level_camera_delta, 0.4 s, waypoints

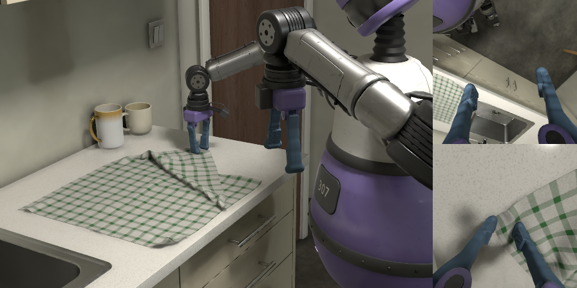R -68 746 1981, 0 100 0, -57 0 -82, 28. L 102 435 1115, 0 100 0, 23 0 -97, 100. Camera 763, -1 35 94, 100 2 0

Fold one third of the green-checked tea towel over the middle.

R500506501500500499481 L499500501500500500500
